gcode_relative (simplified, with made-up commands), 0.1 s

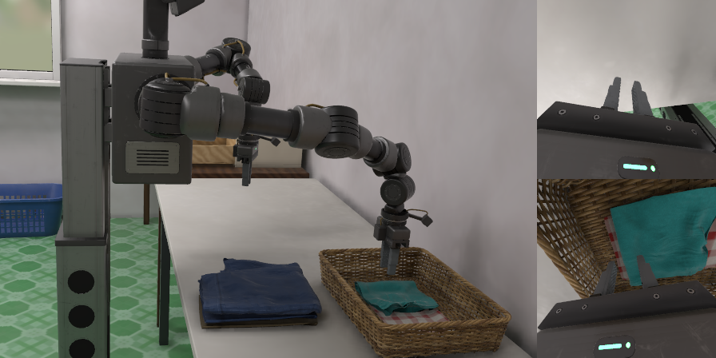R 652 -130 74, 0 2 -100, 2 -100 -2, 36. L 346 324 180, 0 0 -100, -35 -94 0, 21. Base. Camera 21 -1534 666, 20 95 -24, 98 -19 6

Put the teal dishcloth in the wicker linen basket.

T1 G91 G1 X0.4 Y-0.2 Z-0.1 A0.0 B0.1 C0.0 S36.3
